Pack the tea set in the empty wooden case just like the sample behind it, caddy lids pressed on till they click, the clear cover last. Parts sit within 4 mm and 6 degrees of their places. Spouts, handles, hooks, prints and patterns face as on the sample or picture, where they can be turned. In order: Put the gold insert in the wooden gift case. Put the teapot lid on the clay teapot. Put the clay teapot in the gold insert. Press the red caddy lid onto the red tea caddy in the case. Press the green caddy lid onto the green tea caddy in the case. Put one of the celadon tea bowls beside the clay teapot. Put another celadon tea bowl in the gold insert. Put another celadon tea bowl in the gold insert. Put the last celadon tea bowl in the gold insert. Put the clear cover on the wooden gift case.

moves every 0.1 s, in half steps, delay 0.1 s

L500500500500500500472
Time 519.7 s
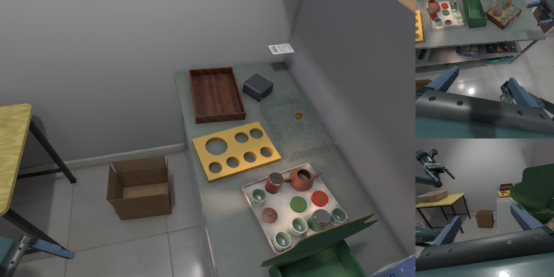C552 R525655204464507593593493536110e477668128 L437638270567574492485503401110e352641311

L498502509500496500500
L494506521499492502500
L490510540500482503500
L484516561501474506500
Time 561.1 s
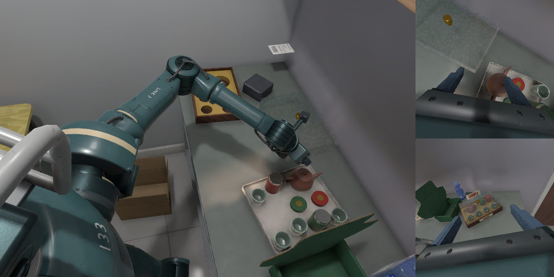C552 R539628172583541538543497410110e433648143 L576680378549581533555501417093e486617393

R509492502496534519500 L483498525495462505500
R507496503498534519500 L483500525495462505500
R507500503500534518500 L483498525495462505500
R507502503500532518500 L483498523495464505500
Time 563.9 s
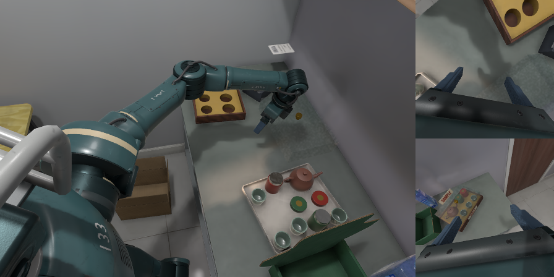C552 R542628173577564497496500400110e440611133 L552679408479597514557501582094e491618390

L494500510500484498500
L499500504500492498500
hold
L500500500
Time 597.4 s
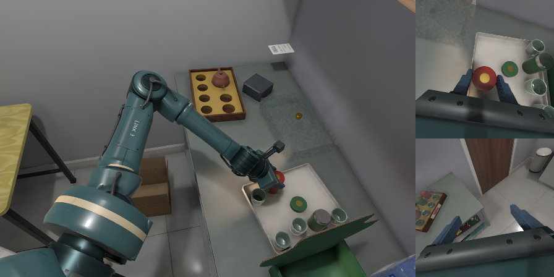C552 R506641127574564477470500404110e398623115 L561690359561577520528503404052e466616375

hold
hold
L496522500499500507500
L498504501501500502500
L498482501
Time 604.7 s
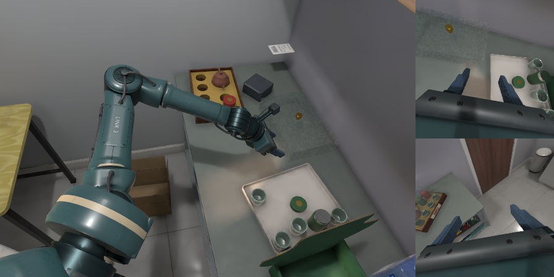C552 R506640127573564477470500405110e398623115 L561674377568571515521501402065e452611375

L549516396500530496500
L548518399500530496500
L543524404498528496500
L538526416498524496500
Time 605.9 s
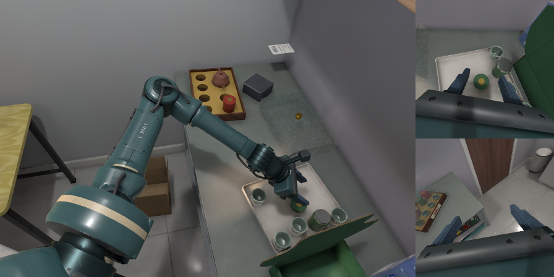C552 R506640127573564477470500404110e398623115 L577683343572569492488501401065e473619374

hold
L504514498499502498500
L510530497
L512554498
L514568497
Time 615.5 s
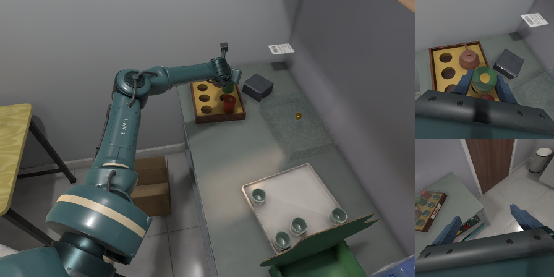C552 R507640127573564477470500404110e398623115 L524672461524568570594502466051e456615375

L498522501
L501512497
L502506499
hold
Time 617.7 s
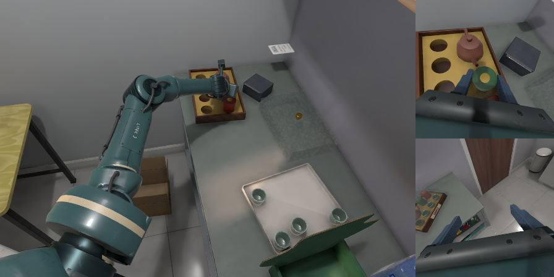C552 R506640127573564477470500404110e398623115 L523689462524568569594501467051e463620375

hold
hold
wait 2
L500484500
L501468497
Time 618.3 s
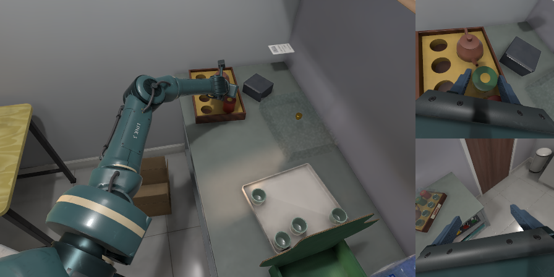C552 R506640127573564477470500404110e398623115 L523689462524568569594501467059e463620375

L503452485500504500500
L506444465500512500503e447478499
L512446434500522500500e432472496
L519456408500530500500e425472491
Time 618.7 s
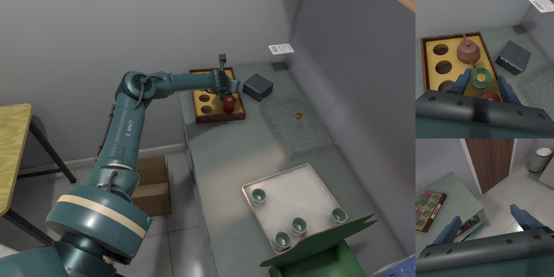C552 R507640127573564477470500405110e398623115 L524680458526568568593501463062e456616375

L521470391500536500500
L521480387500536500500
L523488383500536500500
L523494383500538500500
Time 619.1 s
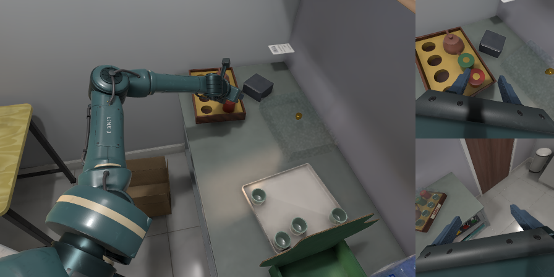C552 R506640127573564477470500405110e398623115 L528673437541568561582502442062e442611373

L523498383497538499500
L522500381497538499500
L521504379500538500500
L519506380500538500500
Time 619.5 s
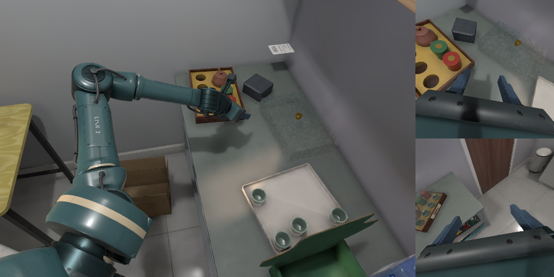C552 R506640127573564477470500405110e398623115 L533672412556568547563501423062e435607371

L520508382498538501500
L519510383498538501500
L519512383500536500500
L518514381499536498500
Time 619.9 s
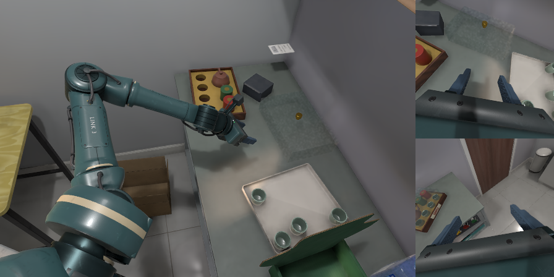C552 R506640127573564477470500405110e398623115 L538673387566568530540502408062e432607370

L519518383497536499500
L519522383498538501500
L516526391500534500500
L513526407500530500500
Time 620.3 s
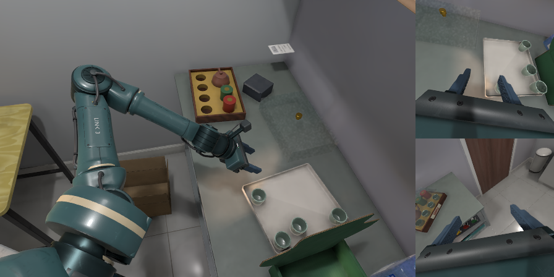C552 R506640127573564477470500405110e398623115 L542677363572568511514501401062e435610371

L509526433500520500500
L505524463500512500500
L502514483
L502506495
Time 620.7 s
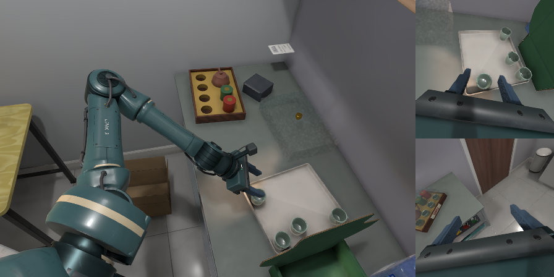C552 R507640127573564477470500404110e398623115 L544682348573568500499502400062e441614373

L499504498
L500502500500502500500
hold
hold
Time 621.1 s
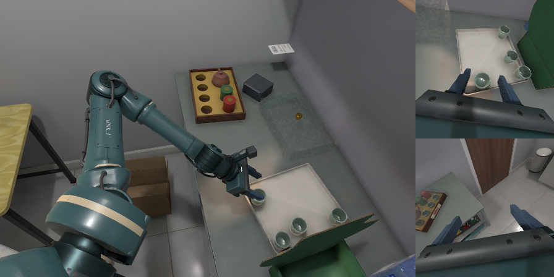C552 R506640127573564477470500404110e398623115 L544683347573568499498501400062e441615374

hold
L504510500
L509522500
L513538500
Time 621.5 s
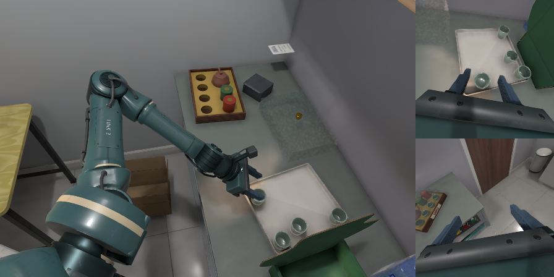C552 R506640127573564477470500404110e398623115 L544684347573568499497501400062e442615374

L513548500498498501500
L510548497
L504540498
L500528500
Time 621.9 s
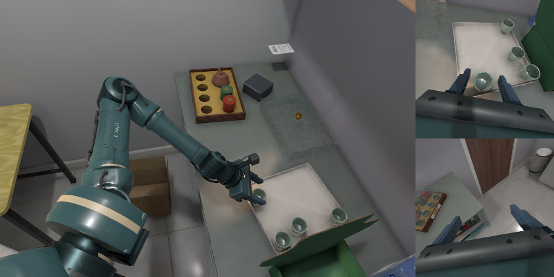C552 R507640127573564477470500404110e398623115 L547693347573569499498500400062e447621375

L500520500
hold
hold
L500500500
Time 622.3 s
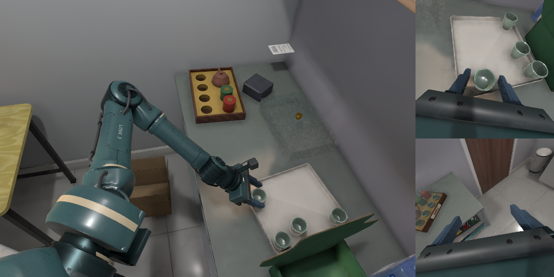C552 R506640127573564477470500404110e398623115 L547698347573569499498501400062e448624375

L500500500500500500495
hold
L500500500500500500495
L500500500500500500495
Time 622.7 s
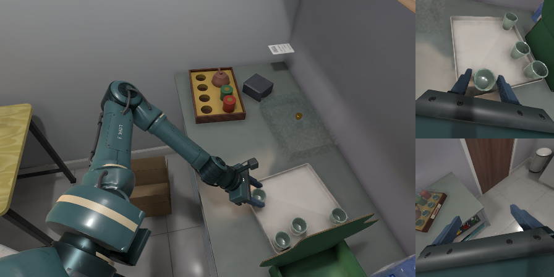C552 R506640127573564477470500404110e398623115 L547698347573569499498501400054e448624375

L500500500500500500495
L500500500500500500495
L500500500500500500495
L500500500500500500495
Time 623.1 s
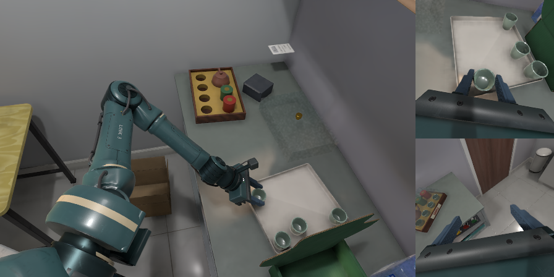C552 R506640127573564477470500404110e398623115 L547698347573569499498501400047e448624375

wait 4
L500486500
L499470503
L498448513500498500500
L499432528500492500500
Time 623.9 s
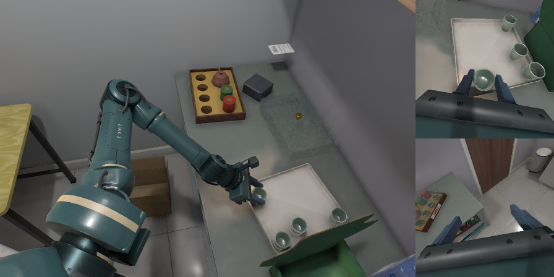C552 R507640127573564477470500404110e398623115 L547695347573569499498501400046e447622375

L500426550500486500500
L500432571500480500500
L499442587500476500500
L499456594500474500500
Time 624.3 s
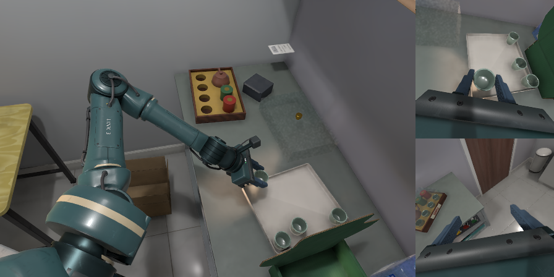C552 R506640127573564477470500405110e398623115 L547680357572569506508500400046e441613373

L499466596500474500500e489472492
L498476585500476500500e497480495
L498486564500482500500
L500492541502488499500
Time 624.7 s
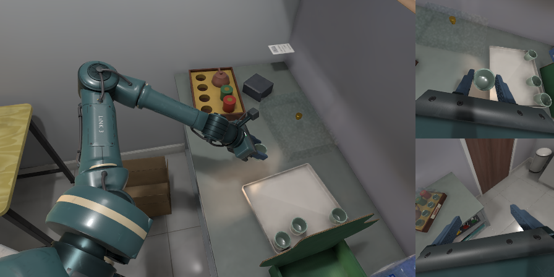C552 R506640127573564477470500404110e398623115 L546672376570569519526500403046e439607372

L500496521
hold
hold
hold
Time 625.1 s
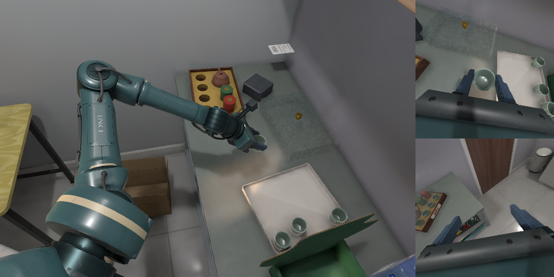C552 R506640127573564477470500404110e398623115 L546671382569568523531501405046e439606372

L500500500 B499502502
B497507507
B494513514
B491520522
B489526528
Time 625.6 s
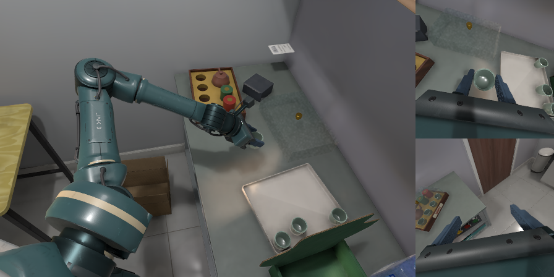C552 R509640132574564479472500404110e400623117 L543671387569568524532501405046e436606375

B486530533
B485533536
B484534538
B484534538
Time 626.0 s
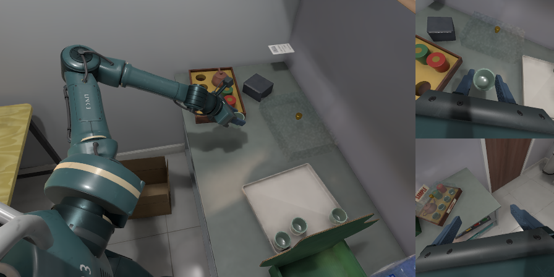C552 R518640153576564485481500402110e411623129 L528671410566568531541501409046e423606388

B485532536
B487529532
B489524527
B491519521
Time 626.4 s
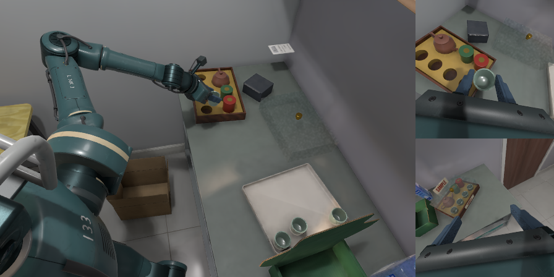C552 R525640179577564493492500400110e422623143 L509671435563568537550501414046e406606402

B494512514
B498505506
hold
hold
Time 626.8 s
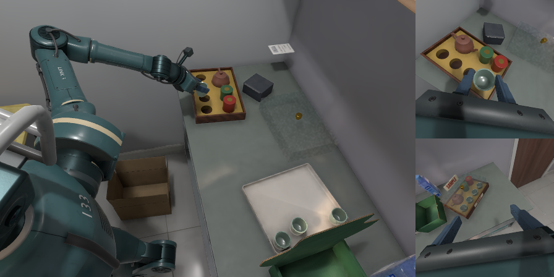C552 R528640190577564497496499400110e426623149 L499671445561568540554501416046e398606407

hold
hold
hold
L499502515500496500500
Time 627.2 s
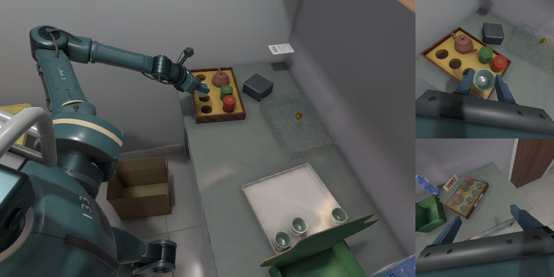C552 R528640189577564497496500400110e426623149 L500671445561568540554501416046e399606407

L498504533500494500500
L497506558500488500500
L496508579500484500500
L496512596500480500500
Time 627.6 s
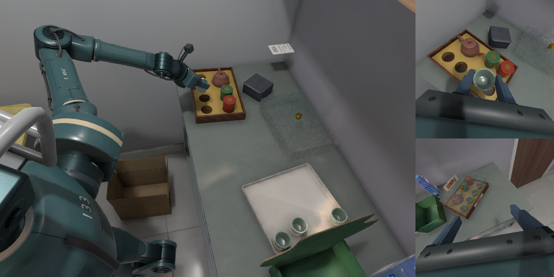C552 R528640189577564497496500400110e426623149 L500672454558568544559501420046e401607408

L494516604502480500500
L494518606502478500500
L494520604500478500500
L495524602500478500500
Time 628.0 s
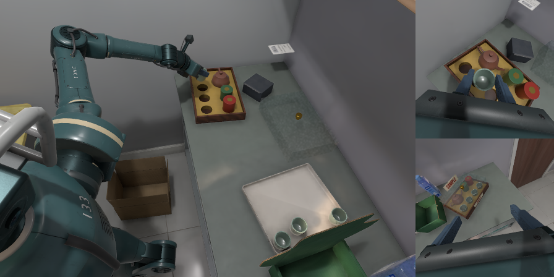C552 R528640189577564497496500400110e426623149 L498675475551568552571501429046e409609412

L493528592502482500500
L494530569502486501500
L496530544502490500500
L499524521
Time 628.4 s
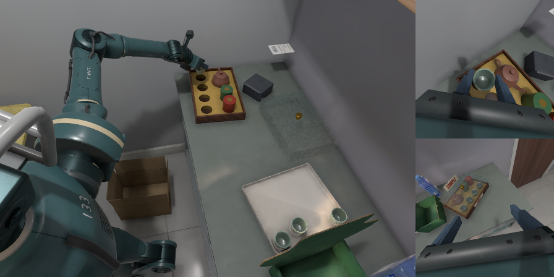C552 R528640189577564497496500400110e426623149 L497681492545568558578502438046e419613416

L499516506500498500500
L500510500
L500506500
hold
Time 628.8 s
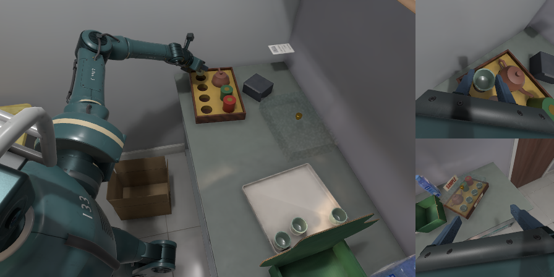C552 R528640189577564497496500400110e426623149 L497685494544568559579501439046e422615417

hold
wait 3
L501500498
hold
hold
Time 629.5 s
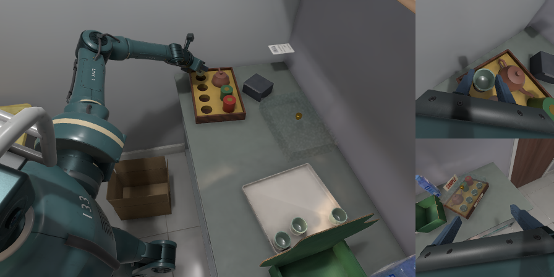C552 R528640189577564497496500400110e426623149 L497685494544568559579501439046e423615417

hold
L500512500
L500524500
L500532500
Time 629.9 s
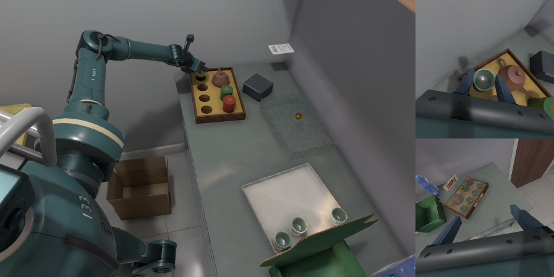C552 R528640189577564497496500400110e426623149 L497687494544568559579501439046e423615417

L500530500
L500528500
L500526500
L500522500
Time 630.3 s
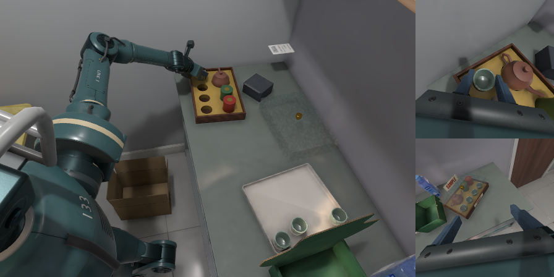C552 R528640189577564497496500400110e426623149 L497693494544568559579501439046e426617418

L500516500
hold
L500502500
hold
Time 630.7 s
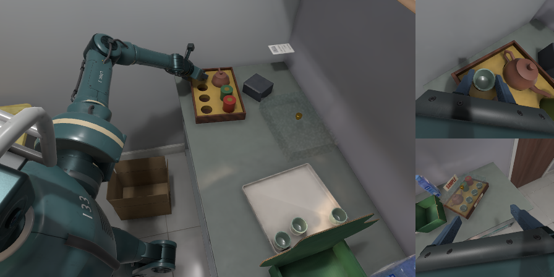C552 R528640189577564497496500400110e426623149 L497696494544568559579501439046e427618418

hold
L500502500500500500510
L500502500500500500508
hold
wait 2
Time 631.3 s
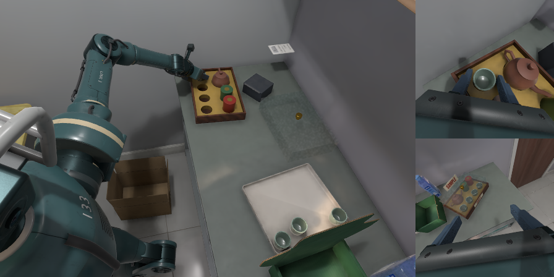C552 R528640189577564497496500400110e426623149 L497696494544568559579501439054e428618418

hold
L500484500
L500468498
L503450485500504500500
L511442467500508500500
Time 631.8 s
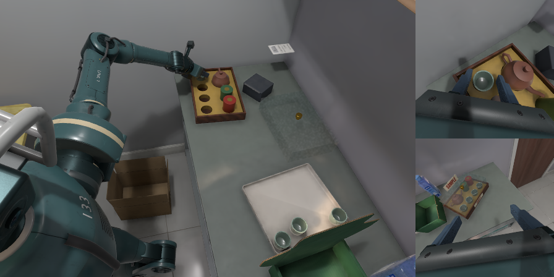C552 R528640189577564497496500400110e426623149 L497691493544568559579501439054e426617418

L521442440498512500500e455484490
L531450413498516500507
L535460397499520502500
L538468392499522502500
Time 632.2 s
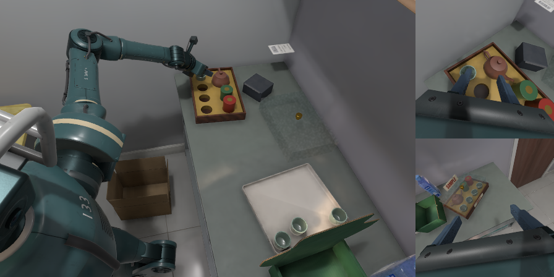C552 R528640189577564497496500400110e426623149 L502680479549568554573501432061e417613416

L538476390498524500500
L539482388498524500500
L537486388498522500500
L537490388499522502500
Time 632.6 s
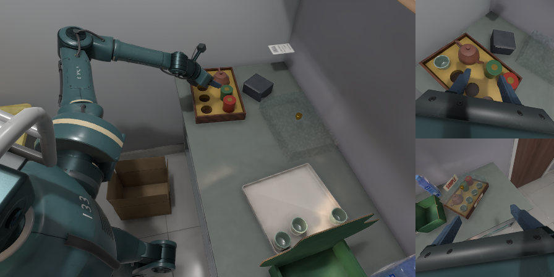C552 R528640189577564497496500400110e426623149 L510675456556570544561501421061e412610414

L537490388499522502500
L537492388499522502500
L539494388498524500500
L537496388499524502500
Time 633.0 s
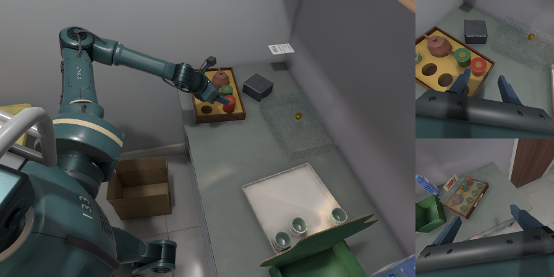C552 R528640189577564497496500400110e426623149 L518673432562571534547502412061e413611414

L537498388499522502500
L535500389499522502500
L535498389499522502500
L535500387499524502500
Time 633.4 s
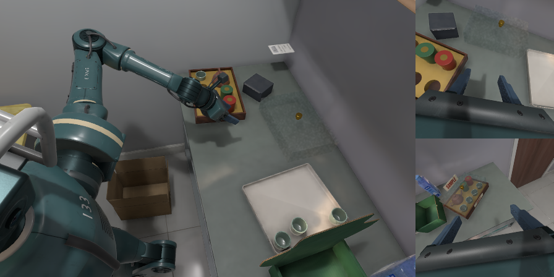C552 R528640189577564497496500400110e426623149 L527673408565572523532501405061e421614416

L537502388499524502500
L535502389499522502500
L535502387499522502500
L535504387498522500500
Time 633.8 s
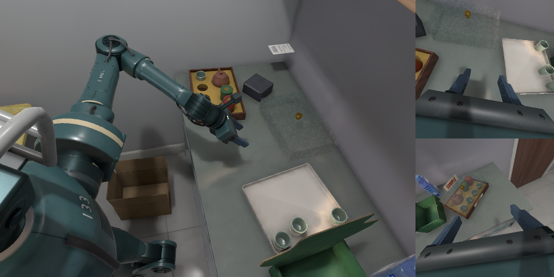C552 R528640189577564497496500400110e426623149 L534673384567574511516501401061e434619418

L535506389500522502500
L535506389500522502500
L535506389500524502500e596534473
L536508391500522502500e594524470
